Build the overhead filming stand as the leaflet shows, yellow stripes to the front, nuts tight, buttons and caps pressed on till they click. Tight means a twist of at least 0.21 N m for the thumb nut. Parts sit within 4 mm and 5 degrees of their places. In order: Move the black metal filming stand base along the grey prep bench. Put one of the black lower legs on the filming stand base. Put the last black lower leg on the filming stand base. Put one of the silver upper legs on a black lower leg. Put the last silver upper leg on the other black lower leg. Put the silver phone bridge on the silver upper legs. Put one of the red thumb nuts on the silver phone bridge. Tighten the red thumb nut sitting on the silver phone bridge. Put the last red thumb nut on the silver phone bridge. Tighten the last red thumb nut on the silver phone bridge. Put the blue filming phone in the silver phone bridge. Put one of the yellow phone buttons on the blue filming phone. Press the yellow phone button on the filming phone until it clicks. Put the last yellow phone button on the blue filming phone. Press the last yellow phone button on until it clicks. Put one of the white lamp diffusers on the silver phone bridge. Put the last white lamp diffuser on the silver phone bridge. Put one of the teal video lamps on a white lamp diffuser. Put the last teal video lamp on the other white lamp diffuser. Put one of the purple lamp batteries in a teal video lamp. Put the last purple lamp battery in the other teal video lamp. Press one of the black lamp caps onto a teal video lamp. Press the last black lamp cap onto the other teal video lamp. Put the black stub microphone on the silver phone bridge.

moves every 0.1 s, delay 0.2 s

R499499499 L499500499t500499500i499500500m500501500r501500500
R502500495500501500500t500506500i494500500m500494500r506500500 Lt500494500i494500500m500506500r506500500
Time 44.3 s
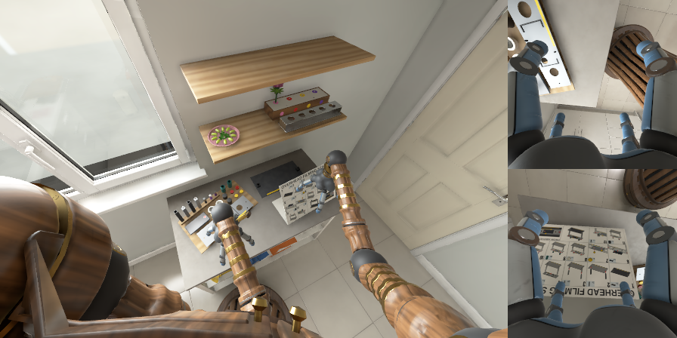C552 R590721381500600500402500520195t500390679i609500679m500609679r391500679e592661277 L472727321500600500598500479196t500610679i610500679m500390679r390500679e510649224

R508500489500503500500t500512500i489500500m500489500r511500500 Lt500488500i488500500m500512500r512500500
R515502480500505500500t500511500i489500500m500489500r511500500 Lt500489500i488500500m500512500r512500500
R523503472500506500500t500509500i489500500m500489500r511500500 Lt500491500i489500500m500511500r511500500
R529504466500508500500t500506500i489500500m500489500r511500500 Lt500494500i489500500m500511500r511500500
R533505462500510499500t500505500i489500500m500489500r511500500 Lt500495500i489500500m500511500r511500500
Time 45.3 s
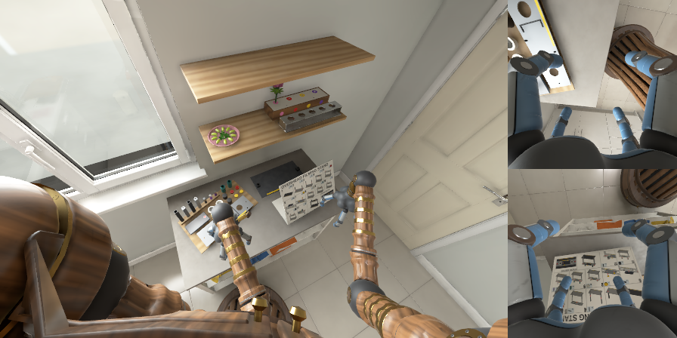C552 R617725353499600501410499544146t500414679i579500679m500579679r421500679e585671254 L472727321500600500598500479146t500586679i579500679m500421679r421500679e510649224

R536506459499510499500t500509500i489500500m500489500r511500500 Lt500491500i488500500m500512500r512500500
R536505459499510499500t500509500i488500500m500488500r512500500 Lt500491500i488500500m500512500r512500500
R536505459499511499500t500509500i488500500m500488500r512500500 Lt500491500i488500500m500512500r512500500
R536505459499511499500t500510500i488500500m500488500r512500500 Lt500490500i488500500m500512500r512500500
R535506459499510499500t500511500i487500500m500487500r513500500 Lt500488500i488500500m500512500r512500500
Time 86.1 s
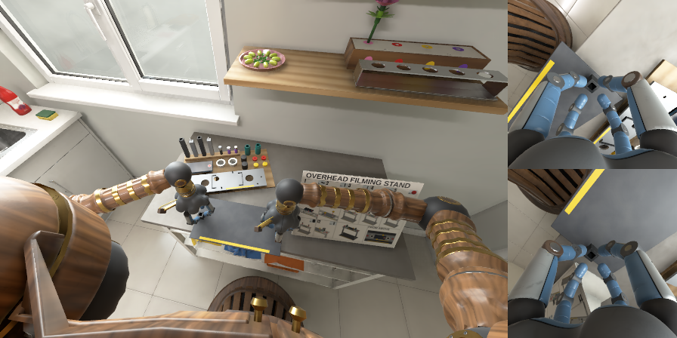C552 R527682321500600501518499598038t500471679i528500679m500529678r472500679e630617303 L442683337500600500402500519037t500528679i528500679m500472679r472500679e351614287

R497446505e493477520 L520460514e507470549
R500446506e495476518 L525461517e512471552
R505447506e499474515 L527462518e514463553
R516450503e509474506 L526463517e516463548
R528456501e520473495 L525464516
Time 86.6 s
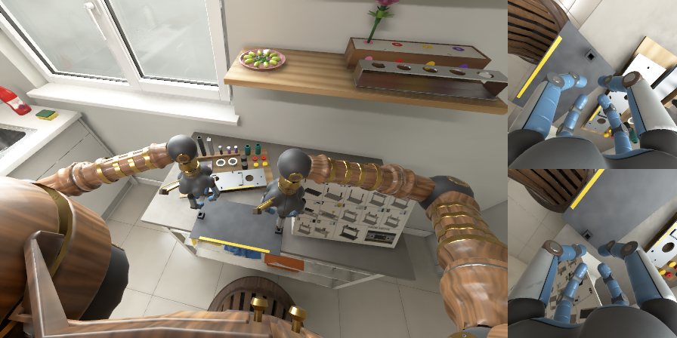C552 R526656323500600501518499598038t500471679i528500679m500529678r472500679e628607311 L452663344500600500402500519037t500528679i528500679m500472679r472500679e354604305

R541467499e539459482 L522469513
R549478497e550441472 L518475511
R553486496e553436461 L512483507e510486517
R555491495e547457452 L507489504e505484511
R555493495e541482445 L503494502e504489507
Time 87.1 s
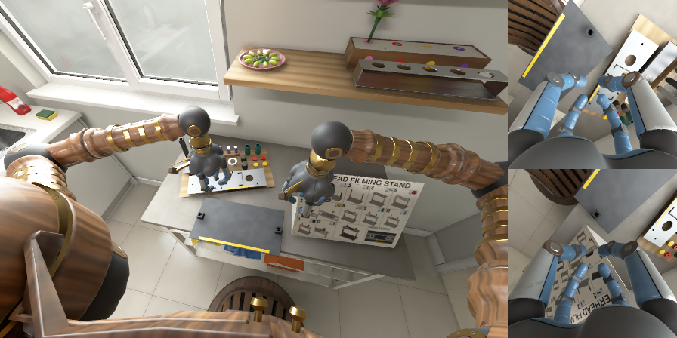C552 R548637323500600501518499598038t500471679i528500679m500529678r472500679e649579300 L463647352500600500402500519037t500528679i528500679m500472679r472500679e363589326

R555495493e534496443
R555497492e529499442
R554498490e525498441
R553499488e521497441
R552501486
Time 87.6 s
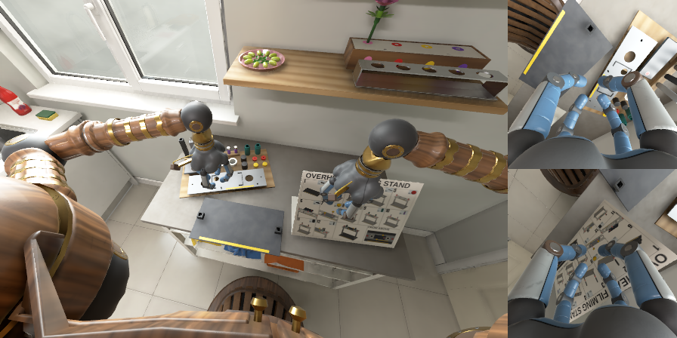C552 R575635321499600500518500598038t500471679i528500679m500529678r472500679e665575275 L463646353500600500402500519037t500528679i528500679m500472679r472500679e363586327

R551502484
R551503482
R549505481
R547505481e501499447
R540504484e499496458
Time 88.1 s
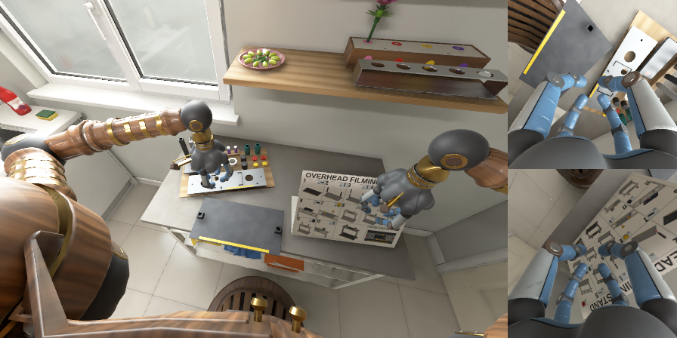C552 R603636313499600500518500598038t500471679i528500679m500529678r472500679e674575240 L463645353500600500402500519037t500528679i528500679m500472679r472500679e363586328

R531503487
R520502491
R512501494
R506500497 L499500499
R501499498
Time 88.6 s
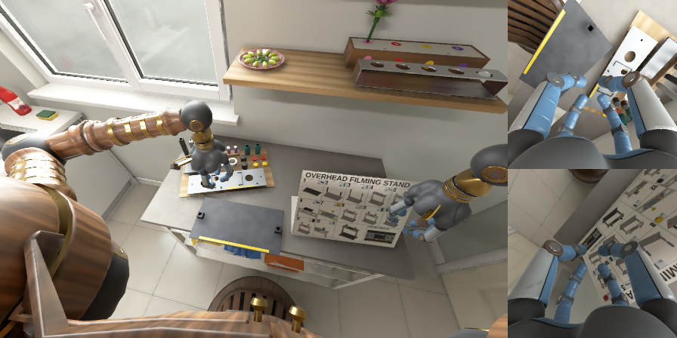C552 R621638306499600500518500598038t500471679i528500679m500529678r472500679e674576217 L463645353500600500402500519037t500528679i528500679m500472679r472500679e363586328

hold
hold
hold
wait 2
R498499500 L498500500
hold
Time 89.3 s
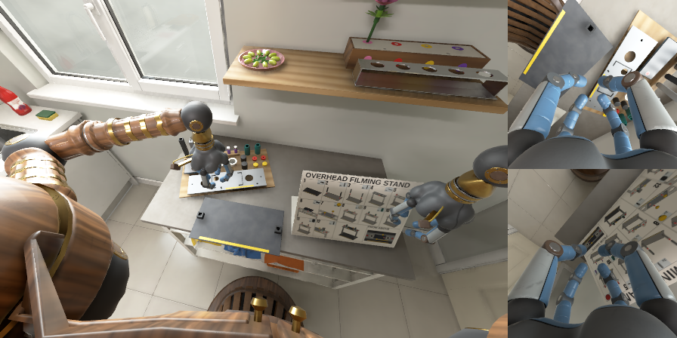C552 R622638306500600500518500598038t500471679i528500679m500529678r472500679e673575215 L463645353500600500402500519037t500528679i528500679m500472679r472500679e363586328

L498500499
hold
hold
B499501499
B497506495
B495513488
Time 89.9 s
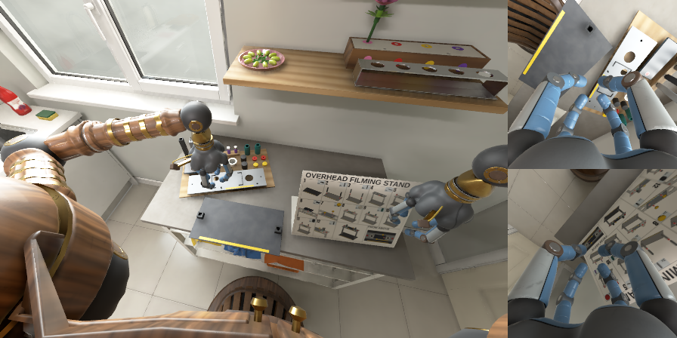C552 R622638306500600500518500598038t500471679i528500679m500529678r472500679e674575216 L463646353500600500402500519037t500528679i528500679m500472679r472500679e362586327

B492520481
R496498498500500499500 B488527475
B485534470
B484540464
B482546459
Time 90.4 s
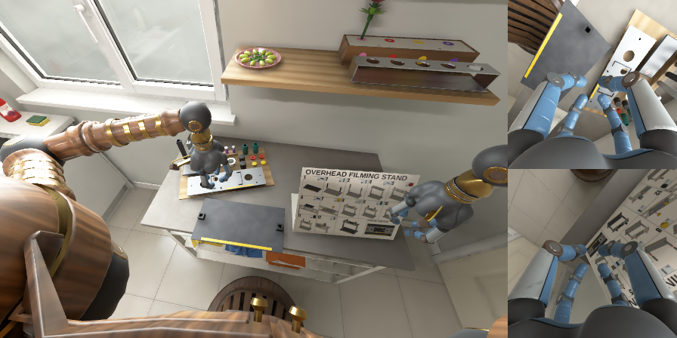C552 R621638306500600500518500598038t500471679i528500679m500529678r472500679e670575213 L462645353500600500402500519037t500528679i528500679m500472679r472500679e360586328

B480551454
B478555450
B477558446
B476562444
B475564442
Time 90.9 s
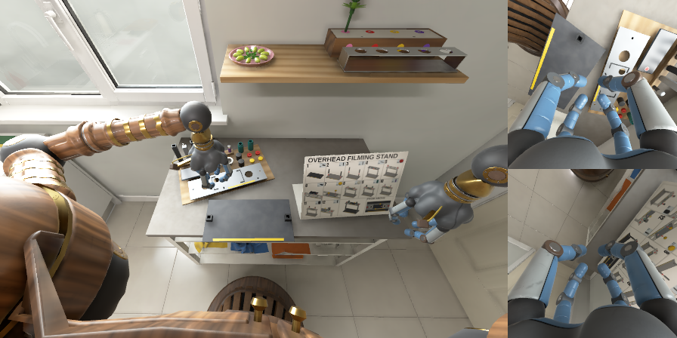C552 R621638306500600500518500598038t500471679i528500679m500529678r472500679e673575216 L463645353500600500402500519037t500528679i528500679m500472679r472500679e362586327

B474565441
B474566440
B475566440
B475565441
B476563443
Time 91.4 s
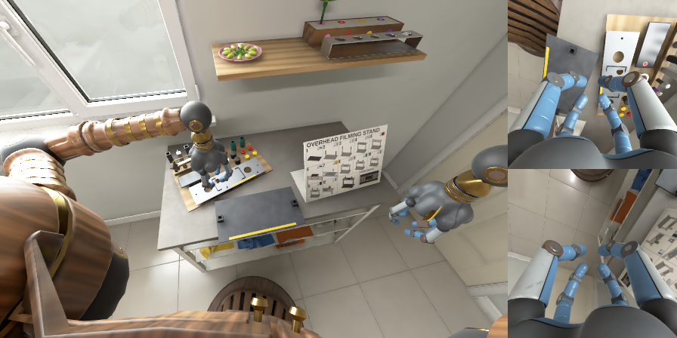C552 R622638306500600500518500598038t500471679i528500679m500529678r472500679e673575216 L463645354500600500402500519037t500528679i528500679m500472679r472500679e362586328

B477560445
B478557448
B479552452
B481547457
B483542462
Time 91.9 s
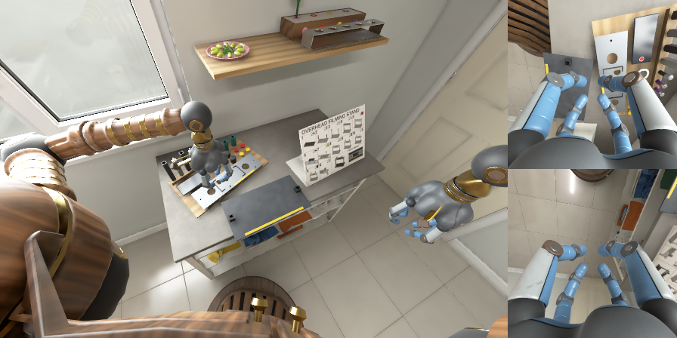C552 R622638306500600500518500598038t500471679i528500679m500529678r472500679e671575213 L463646354500600500402500519037t500528679i528500679m500472679r472500679e362586330

B485536467
B487530472
B490523479
B493516485
B496508492
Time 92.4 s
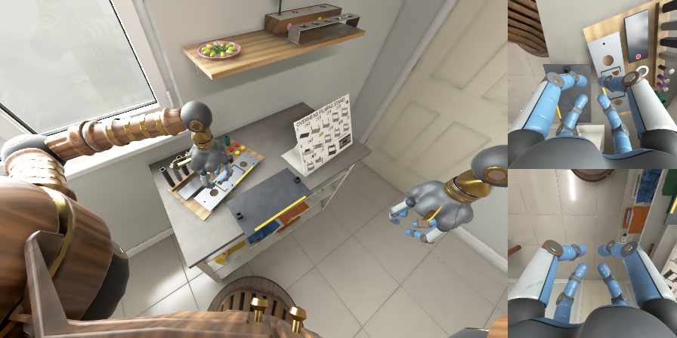C552 R622638306500600500519500598038t500471679i528500679m500529678r472500679e674575216 L463646354500600500402500519037t500528679i528500679m500472679r472500679e363586328

hold
hold
hold
hold
hold
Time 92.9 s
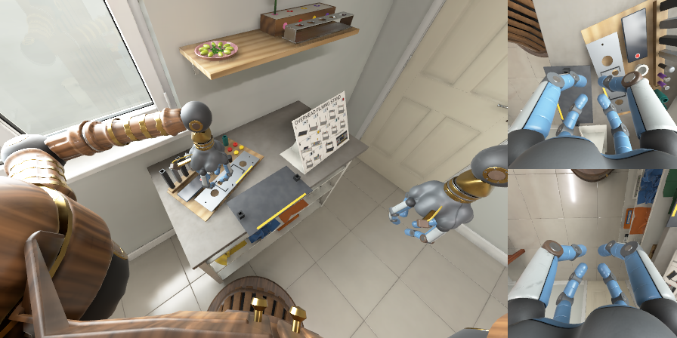C552 R622638306500600500518500598038t500471679i528500679m500529678r472500679e673575216 L463646353500600500402500519037t500528679i528500679m500472679r472500679e362586327

hold
hold
hold
hold
L493500504500501500500t500495500i495500500m500504500r504500500
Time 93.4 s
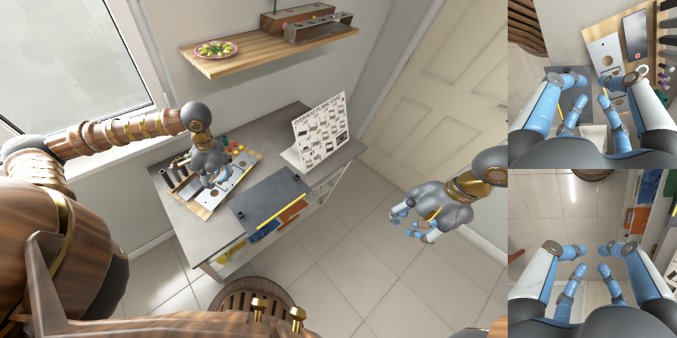C552 R622638306500600500518500598038t500471679i528500679m500529678r472500679e674575216 L463645353500600500402500519037t500528679i528500679m500472679r472500679e363586328

L484501510500502500500
L474502517500504500500m500504500r505500500
L467503522500507500500t500495498i492500497m500507497r507500497
L461503527500510500500t500499500i499500500m500502500r501500500
L457503530501513500500e485493480
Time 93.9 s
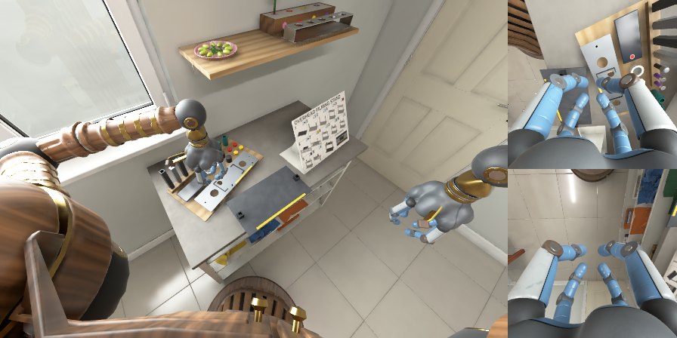C552 R622638306500600500518500598038t500471679i528500679m500529678r472500679e673575216 L455646359500600500403500524028t500523679i524500679m500476679r476500679e357585321

L456504532501514500500t500502501e486491482
L456504532501515500500r499500501e489492485
L456504532501514501500e491493488
L456504531501512501500e493493491
L458504529501509500500
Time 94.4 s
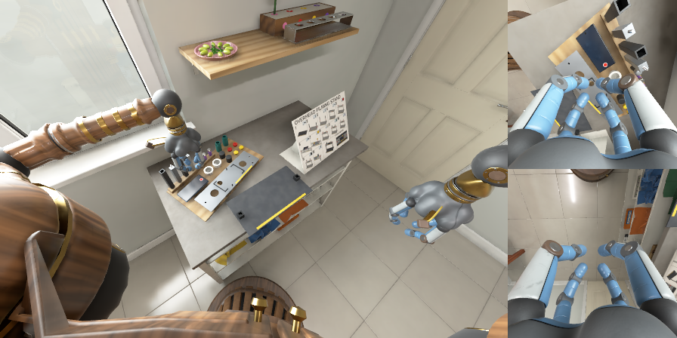C552 R622638306500600500518500598038t500471679i528500679m500529678r472500679e674575216 L434648375501600499411501545027t500523679i523500679m500477679r477500679e351582312

L462504526501505500500
L475505518501502501500
L488507508
L497506502
L500504499
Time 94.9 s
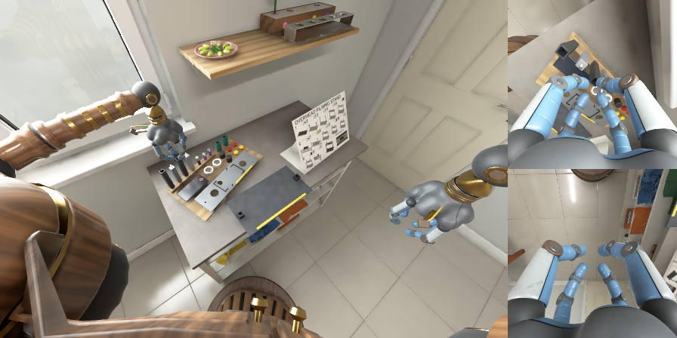C552 R622638306500600500518500598038t500471679i528500679m500529678r472500679e674575216 L413652390501600499418501558027t500523679i523500679m500477679r476500679e348581308

hold
L500500499
hold
hold
hold
hold
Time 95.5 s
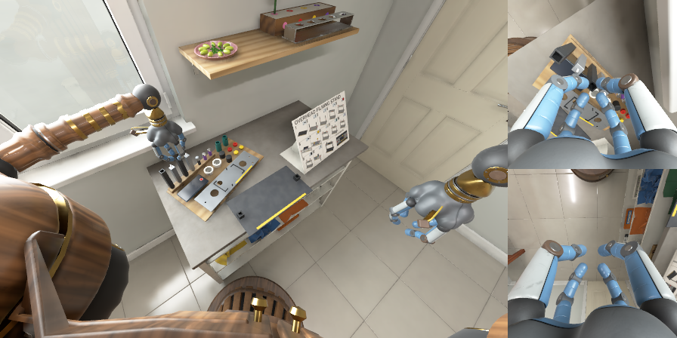C552 R622638306500600500518500598038t500471679i528500679m500529678r472500679e674575216 L413653390500600500418500557027t500523679i523500679m500477679r476500679e348582308

L501499499
hold
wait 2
L501504498
L502509498
L501513499
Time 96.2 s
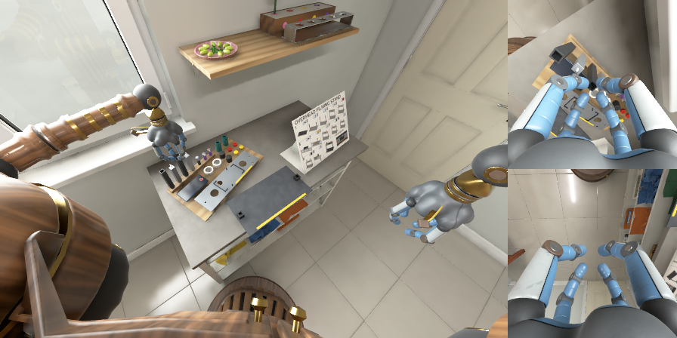C552 R622638306500600500518500598038t500471679i528500679m500529678r472500679e674575216 L413654390500600500418500557027t500523679i523500679m500477679r476500679e348582309

L500513499e502506501
L500511499e502503502
L500507499
L500503498
L500501498
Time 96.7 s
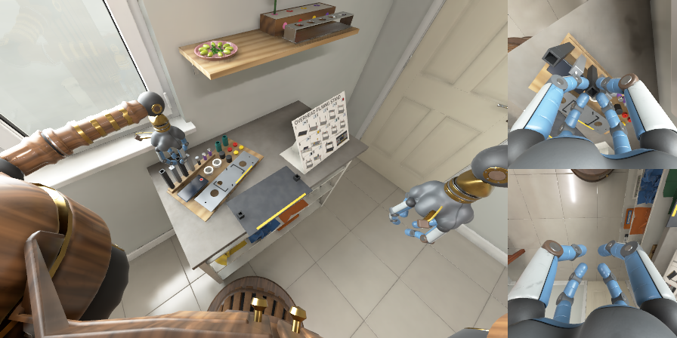C552 R622638306500600500518500598038t500471679i528500679m500529678r472500679e674575216 L414660390500600500418500557027t500523679i523500679m500477679r476500679e349585308

hold
L500500499t500497500i497500500m500502500r503500500
Lt500495500i495500500m500505500r505500500
Lt500495500i495500500r505500500
Lt500495500i496500500m500505500r506500500
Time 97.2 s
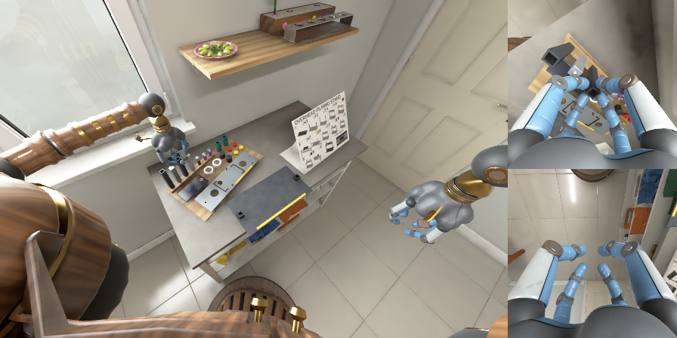C552 R622638306500600500518500598038t500471679i528500679m500529678r472500679e674575216 L414661390500600500418500557025t500522679i521500679m500478679r478500679e349585309

Lt500496497i493500496m500507496r508500496
Lt500487491i480500487m500520487r520500487
L500499499t500481487i472500481m500528481r528500480
L500496499t500483490i475500484m500524484r525499483
L500492499t500481488i471500480m500528481r529499480
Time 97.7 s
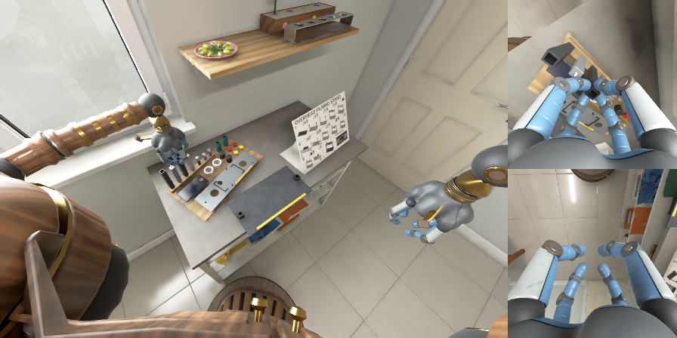C552 R622638306500600500518500598038t500471679i528500679m500529678r472500679e674575216 L414661390500600500418500557015t500517678i517500678m500483678r482500678e349585308

L500488499t500480487i470500478m500530479r531500478
L500485499t500479487i469500478
L500484499
L500486499m501531478r532499477
L500491499
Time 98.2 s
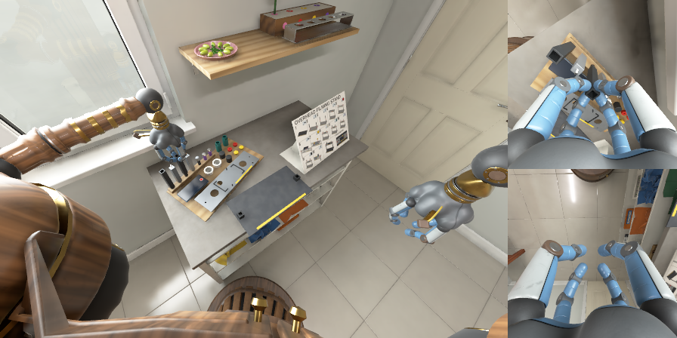C552 R622638306500600500518500598038t500471679i528500679m500529678r472500679e674575216 L414656390500600500418500557015t500517677i516500677m500483677r483500678e349583308

hold
hold
hold
L506497494500501500500
L514495488
L523493482500502500500e502496505
